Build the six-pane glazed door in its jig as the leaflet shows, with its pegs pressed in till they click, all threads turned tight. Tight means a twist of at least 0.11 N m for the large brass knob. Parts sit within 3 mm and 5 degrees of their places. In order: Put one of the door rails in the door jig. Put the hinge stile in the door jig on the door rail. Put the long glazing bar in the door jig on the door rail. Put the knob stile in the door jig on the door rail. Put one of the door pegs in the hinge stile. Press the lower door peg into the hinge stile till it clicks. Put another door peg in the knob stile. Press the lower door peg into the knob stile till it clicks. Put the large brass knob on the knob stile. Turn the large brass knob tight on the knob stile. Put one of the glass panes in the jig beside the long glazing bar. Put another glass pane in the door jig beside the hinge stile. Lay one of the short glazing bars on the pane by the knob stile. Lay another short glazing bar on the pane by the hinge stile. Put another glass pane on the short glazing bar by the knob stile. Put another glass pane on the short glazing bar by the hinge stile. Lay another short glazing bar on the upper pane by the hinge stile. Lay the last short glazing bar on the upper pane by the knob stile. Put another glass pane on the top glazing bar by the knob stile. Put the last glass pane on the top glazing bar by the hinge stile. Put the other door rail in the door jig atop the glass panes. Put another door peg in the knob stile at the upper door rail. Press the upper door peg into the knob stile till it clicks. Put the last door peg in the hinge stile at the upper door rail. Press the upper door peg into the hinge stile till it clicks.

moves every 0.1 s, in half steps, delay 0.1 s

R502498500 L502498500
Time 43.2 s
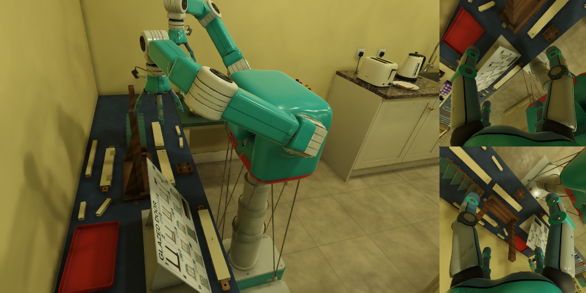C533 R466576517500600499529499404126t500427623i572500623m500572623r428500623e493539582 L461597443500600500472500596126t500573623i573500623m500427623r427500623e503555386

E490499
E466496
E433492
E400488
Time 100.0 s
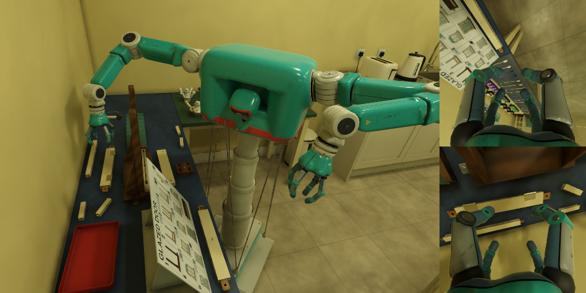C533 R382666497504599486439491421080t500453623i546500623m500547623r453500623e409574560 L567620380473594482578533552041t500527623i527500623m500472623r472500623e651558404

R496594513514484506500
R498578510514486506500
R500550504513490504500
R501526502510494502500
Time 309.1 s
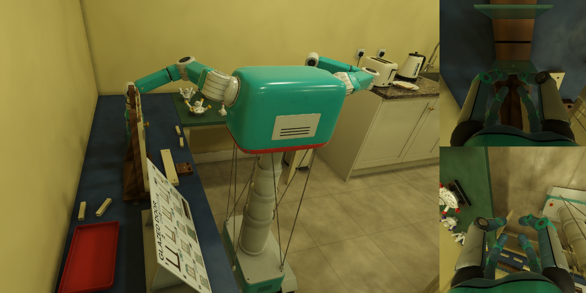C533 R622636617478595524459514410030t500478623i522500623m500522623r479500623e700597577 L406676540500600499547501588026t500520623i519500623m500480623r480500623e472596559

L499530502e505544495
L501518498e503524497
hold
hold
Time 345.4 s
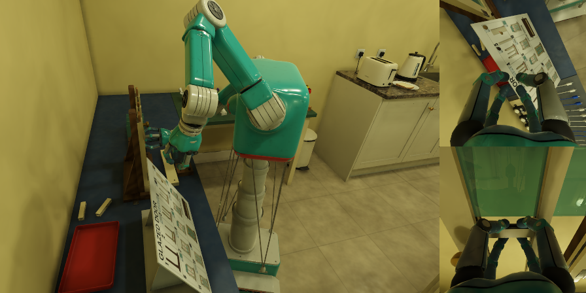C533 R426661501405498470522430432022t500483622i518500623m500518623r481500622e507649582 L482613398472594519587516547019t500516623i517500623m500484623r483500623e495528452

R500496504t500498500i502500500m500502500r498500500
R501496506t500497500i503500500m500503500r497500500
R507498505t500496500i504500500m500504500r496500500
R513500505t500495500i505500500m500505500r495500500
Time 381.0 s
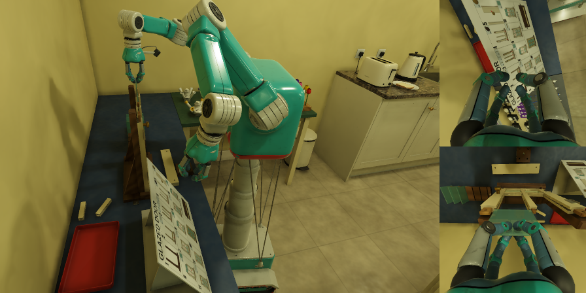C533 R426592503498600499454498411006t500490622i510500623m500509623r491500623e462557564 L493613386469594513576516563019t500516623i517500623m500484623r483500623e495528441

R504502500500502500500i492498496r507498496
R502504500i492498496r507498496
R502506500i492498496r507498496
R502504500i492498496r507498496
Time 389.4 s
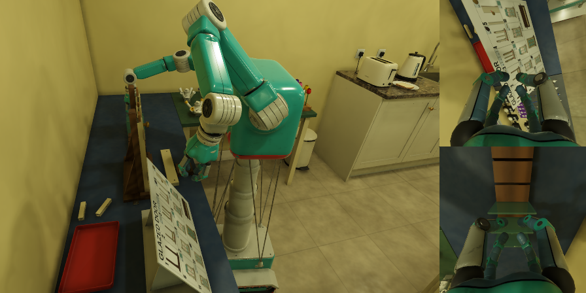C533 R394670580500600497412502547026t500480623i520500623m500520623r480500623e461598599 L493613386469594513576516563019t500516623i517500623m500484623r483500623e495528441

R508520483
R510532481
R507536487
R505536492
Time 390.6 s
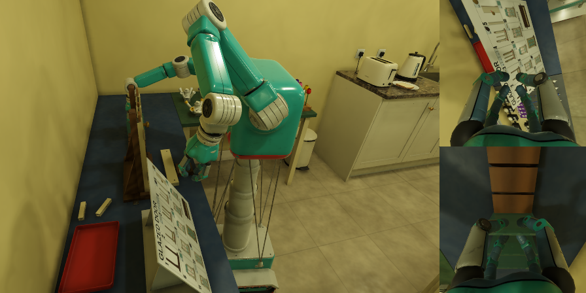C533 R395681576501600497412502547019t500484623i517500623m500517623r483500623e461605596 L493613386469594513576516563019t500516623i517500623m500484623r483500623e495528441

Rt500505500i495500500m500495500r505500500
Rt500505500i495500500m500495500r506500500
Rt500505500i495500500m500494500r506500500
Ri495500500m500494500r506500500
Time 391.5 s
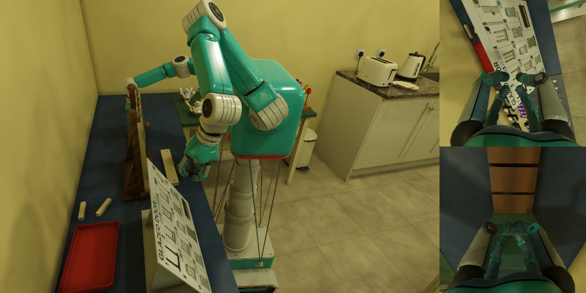C533 R395681576501600497412502547006t500491623i509500624m500510624r491500624e461605596 L493613386469594513576516563019t500516623i517500623m500484623r483500623e495528441

R502486500
R500474500
R500462500e495472506
R502456500
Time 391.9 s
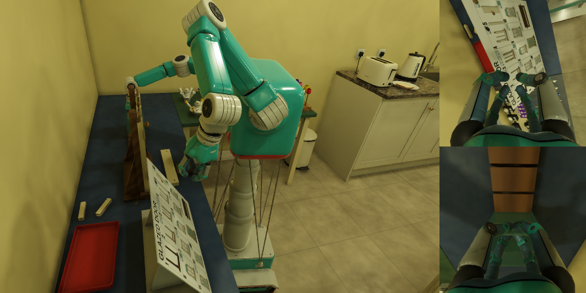C533 R395678576501600497412502547005t500491623i509500623m500510623r491500624e461602597 L492613386469594513576516563019t500516623i517500623m500484623r483500623e495528441

R502460500
R502472498
R500482500
hold
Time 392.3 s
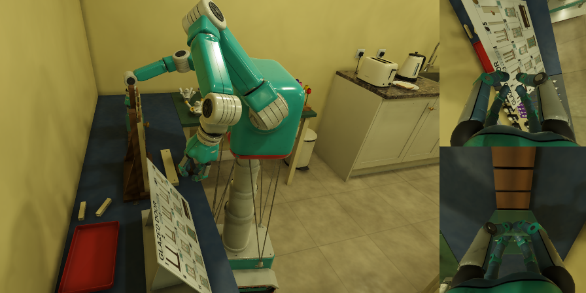C533 R395671576501600497412502547005t500491623i509500623m500510623r491500624e461598599 L493613386469594513576516563019t500516623i517500623m500484623r483500623e495528441

R502496500
hold
R502496500 L502496500
R502486500e504512502 L502488500e500490500
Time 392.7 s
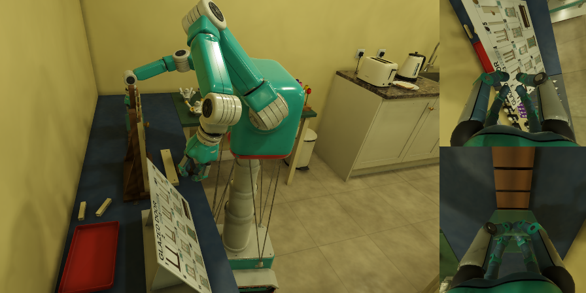C533 R395671576501600497412502547005t500491623i509500623m500510623r491500624e461598599 L493613386469594513576516563019t500516623i517500623m500484623r483500623e495528441

R500470498e508514505 L502470500e500474500
R502454500e510506503 L502456500e502460500
R502446500e510498501 L504448500e502456502
R502448500e508494497 L504448500e502456502
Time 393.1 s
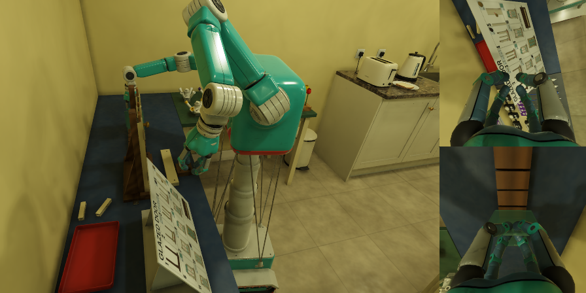C533 R395662576501600497412502547005t500491623i509500623m500510623r491500624e463599599 L493604386469594513576516563019t500516623i517500623m500484623r483500623e496520442

R502456500e507494493 L502456500e500458500
R502468500e507498489 L500468500e497462494
Re505510486
hold
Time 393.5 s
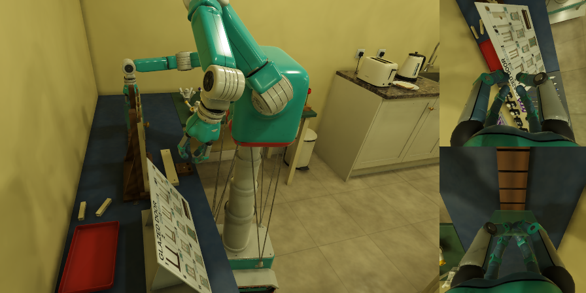C533 R395656576501600497412502547005t500491623i509500623m500510623r491500624e464599597 L492598386469594513576516563019t500516623i517500623m500484623r483500623e495513441

hold
hold
hold
R502494498498496502500
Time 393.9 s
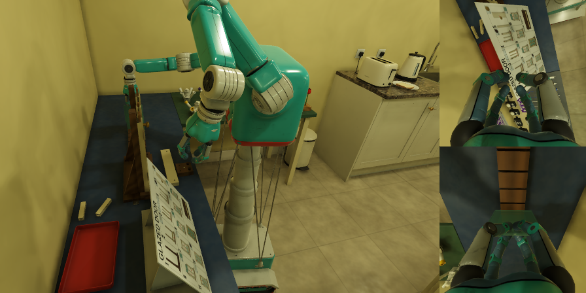C533 R395656576501600497412502547005t500491623i509500623m500510623r491500624e465599597 L492598386469594513576516563019t500516623i517500623m500484623r483500623e495513441

R504494498494490503500
R510490499488482503500
R518484496484476505500
R529476489481470506500i492499495r509499495
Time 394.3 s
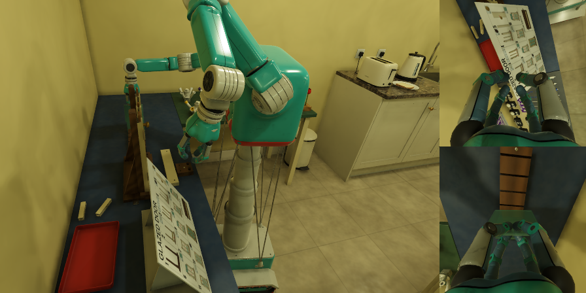C533 R396655576499600491407503538005t500491623i509500623m500510623r491500624e466600600 L492598386469594513576516563019t500516623i517500623m500484623r483500623e495513441

R540466482481468508500
R550456477481468510500
R557448473483466510500i492499496m499492496r509499495
R563438468485466511500
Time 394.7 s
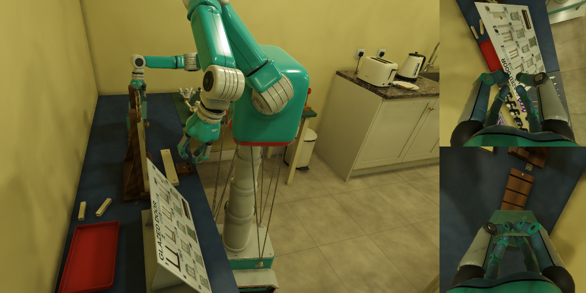C533 R405648571496597477401499514005t500491623i509500623m500509623r491500623e473602611 L492598386469594513576516563019t500516623i517500623m500484623r483500623e495513441

R568432462485466511500
R571426454487466511500i492499496r509499495
R569424452489468511500i492499496r509499495
R565420448491470511500i492499496r509499495
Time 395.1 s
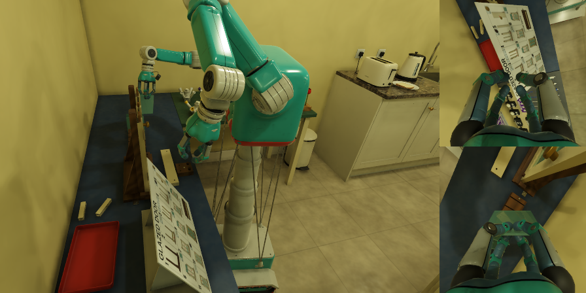C533 R420634562495594467401491489005t500491623i509500623m500510623r491500623e479601620 L492598386469594513576516563019t500516623i517500623m500484623r483500623e495513441

R559420443493470509500i492499496r509499495
R556418439495472510500i492499496r509499496
R550422434497472510500i492499496r509499496
R545422428499472512500i492499495r509499495
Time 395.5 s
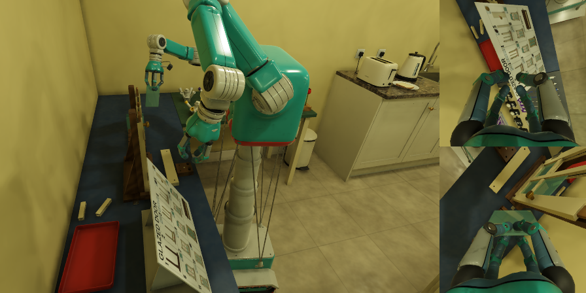C533 R434615548495592462408481466005t500491623i509500623m500510623r491500624e477596620 L492598386469594513576516563019t500516623i517500623m500484623r483500623e495513441

R539422423501474510500i492499496r509499495
R534426417503476510500i492499496r509499495
R526430414505476511500i492499496r509499495
R520434409507476509500i492499496m499492496r509499495e449440423
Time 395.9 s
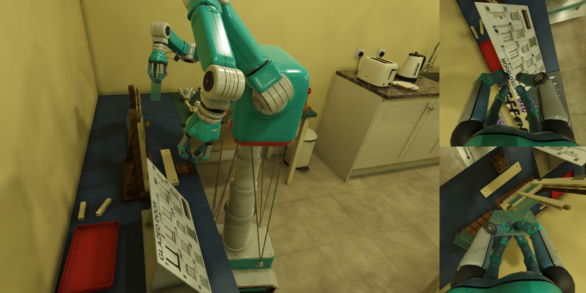C533 R441600530494593464418475449005t500491623i509500623m500510623r491500623e466588608 L492598386469594513576516563019t500516623i517500623m500484623r483500623e495513441

R515436405509476507500i492499496m499492496r509499495e453422417
R509442400509476507500i492499496m499492496r509498495e460428406 Le500502500
R506448396511476507500i492498496m499492496r509498495e469428397
R500456396516478505500i492498496m499492496r509498495e480426392
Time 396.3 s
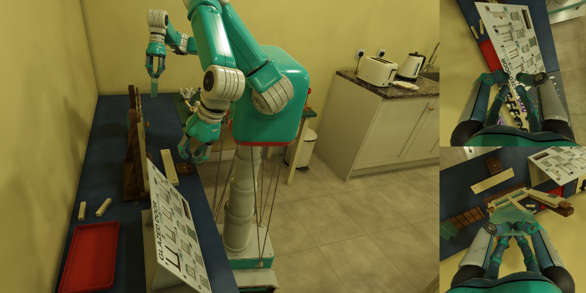C533 R443589512495595469428475435005t500491623i509500623m500510623r491500623e459576593 L492598386469594513576516563019t500516623i517500623m500484623r483500623e495513441

R492460395518478506500i492498496m499492496r509498495e491428381
R486470392520476504500i492498496m499492496r509498496e504430370
R480478394524476502500i492498496m499492496r509498496e521428363
R476488413524478500500i492498496m499492496r509498495
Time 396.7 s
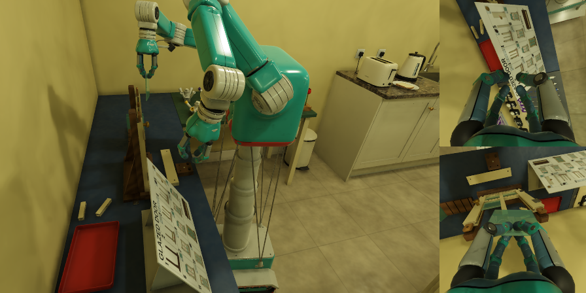C533 R440582489498598483442484420005t500491623i509500623m500510623r491500624e457560567 L492598386469594513576516563019t500516623i517500623m500484623r483500623e495513442

R476496437524482500500i492498496m499492496r510498495
R481502464518486500500i492498496m499492496r510498495
R485502485512490499500i492498496m499492496r509498495
R492502497506496499500i492498496m499492496r509498495
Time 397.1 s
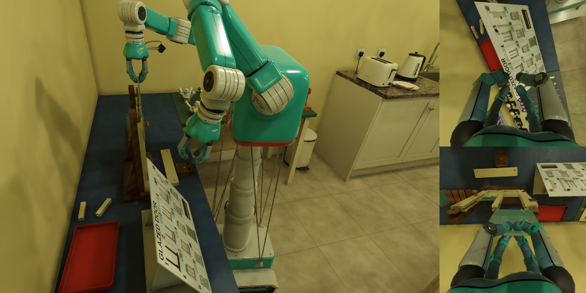C533 R435582477500600499453499412005t500491623i509500623m500510623r491500624e465551540 L492598386469594513576516563019t500516623i517500623m500484623r483500623e495513442

R498500500502500500500i492498496m499492496r509498495
Ri492498496m499492496r509498495
Ri492498496m499492496r509498495
Ri492498496m499492496r509498495
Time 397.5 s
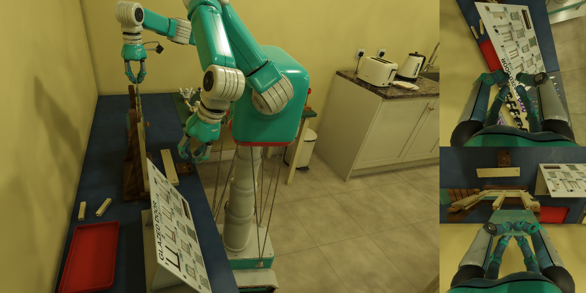C533 R435583477500600500453500412005t500491623i509500623m500510623r491500623e465551538 L492598386469594513576516563019t500516623i517500623m500484623r483500623e495513442

Ri492498496m499492496r509498495
R502496500i492498496m499492496r509498495
Ri492498496m499492496r509498495
R502498500i492498496m499492496r509498495
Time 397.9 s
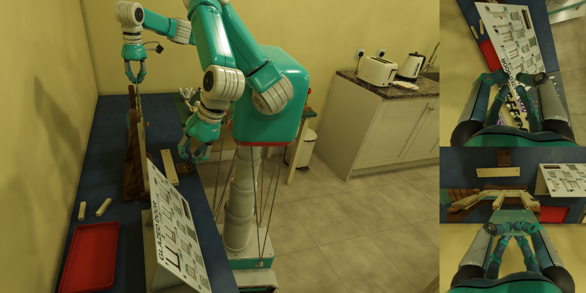C533 R434583477500600500453500412005t500491623i509500623m500510623r491500623e465551539 L492598386469594513576516563019t500516623i517500623m500484623r483500623e495513441

R500506500502498502500i492498496m499492496r509498495
R498518500i492498496m499492496r509498495
R498526498502500502500i492498496m499492496r509498495
R500530500i492498496m499492496r509498495
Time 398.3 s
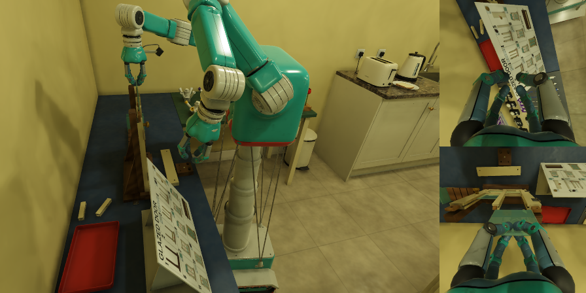C533 R434586477499600501453500412005t500491623i509500623m500510623r491500623e465553539 L492598386469594513576516563019t500516623i517500623m500484623r483500623e495513441

R502526500500500502500i492498496m499492496r509498496
R502520500i492498496m499492496r509498496
R502510500i492498496m499492496r509498495
Ri492498496m499492496r510498495
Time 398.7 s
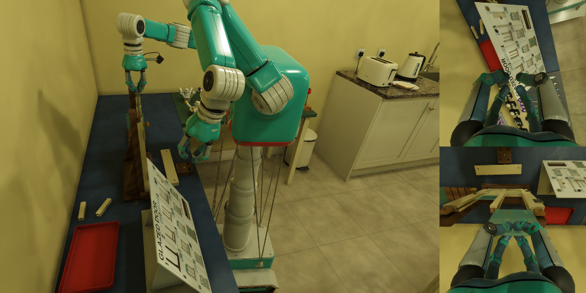C533 R434591477498600501453500412005t500491623i509500623m500510623r491500624e463556540 L492598386469594513576516563019t500516623i517500623m500484623r483500623e495513441

Ri492498496m499492496r510498495
Ri492498496m499492496r509498495
Ri492498496m499492496r509498495
Ri492498496m499492496r509498495
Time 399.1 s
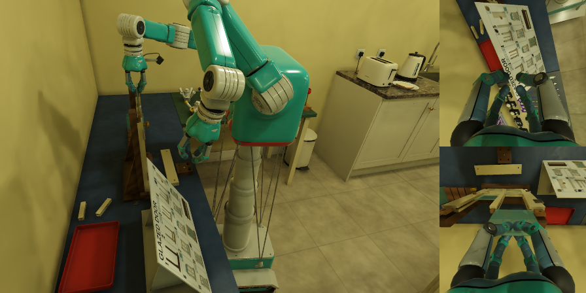C533 R434592477498600501453500412005t500491623i509500623m500510623r491500624e463556540 L492598386469594513576516563019t500516623i517500623m500484623r483500623e495513441

Ri492498496m499493496r509498495
Ri492498496m499493496r509498495
Ri492498496m499493496r509498495
R500500502i492498496m499492496r509498495
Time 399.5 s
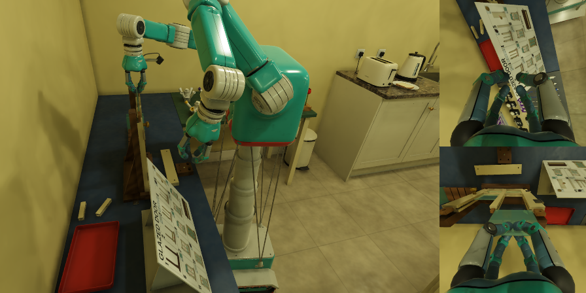C533 R434592477498600501453500412005t500491623i509500623m500510623r491500623e463556540 L492598386469594513576516563019t500516623i517500623m500484623r483500623e495513441

R500504502i492498496m499492496r509498495
R500508502i492498496m499493496r509498495
R502508500i492498496m499493496r509498495
Ri492498496m499493496r509498495
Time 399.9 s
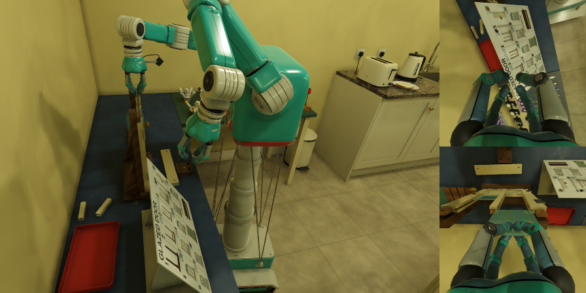C533 R433594477498600501453500412005t500491623i509500623m500510623r491500623e463558541 L492598386469594513576516563019t500516623i517500623m500484623r483500623e495513441

Ri492498496m499493497r509498496
Ri492498496m499493497r509498495
Ri492498496m499493497r509498495
R502498500t500506497i492498496m499492497r510498495
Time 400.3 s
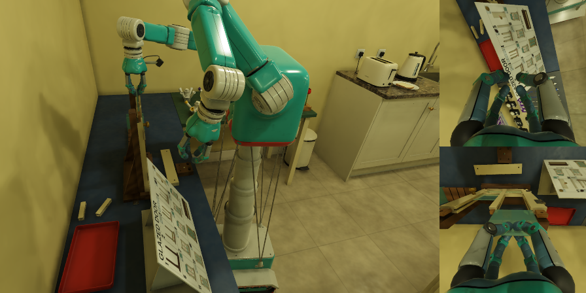C533 R433594477498600501453500412006t500491623i509500623m500510623r491500624e463558541 L492598386469594513576516563019t500516623i517500623m500484623r483500623e495513442

R502512500i492498496m499492496r509498495
R502530500i492498496m499492496r509498495
R502548500i492498496m499493496r509498495
R502562500i492498496m499493496r509498495
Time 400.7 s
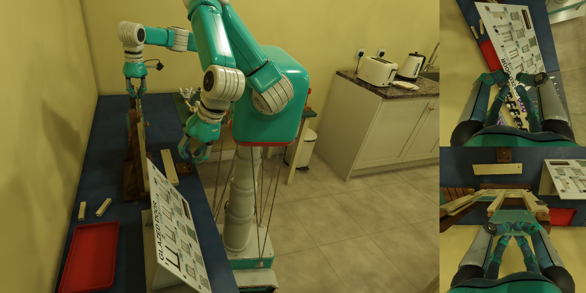C533 R433600477498600501453500412005t500491623i509500623m500510623r491500623e462562542 L492598386469594513576516563019t500516623i517500623m500484623r483500623e495513441

R502570500500500504500i492498496m499493496r509498495
R504572500i492498496m499493496r509498495e493534515
R502572500497500506500i492498496m499493497r509498496e492538517
R502572500497500508500i492498496m499493497r509498496e493538511
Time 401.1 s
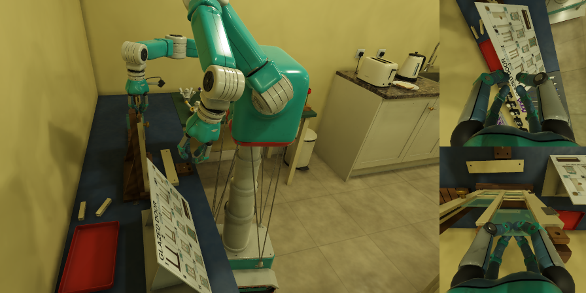C533 R433614477496600501453499412005t500491623i509500623m500510623r491500623e460568544 L492598386469594513576516563019t500516623i517500623m500484623r483500623e495513442

R502572500497500508500i492498496m499493497r509498496e495544510
R502572502i492498496m499492496r510498495e497544506
R504568500i492498496m499492496r510498495e501540506
R504562500500500502500i493498496m499492496r509498495e502532500
